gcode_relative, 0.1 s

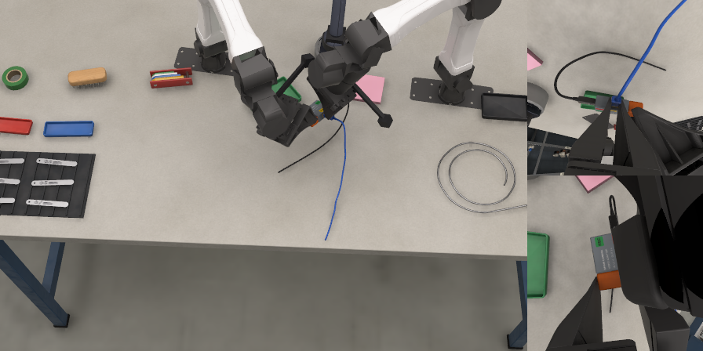R 259 -31 118, -13 45 -88, 45 82 36, 44. L 249 23 123, -8 -41 -91, 83 -53 17, 11. Camera 1163 97 1513, -46 -12 -88, -19 98 -4

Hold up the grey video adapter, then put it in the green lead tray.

T1 G91 G1 X-0.9 Y0.1 Z-0.4 A0.1 B0.1 C0.0 S34.1
T2 G91 G1 X-0.9 Y0.1 Z-0.1 A0.0 B0.0 C0.0 S0.7
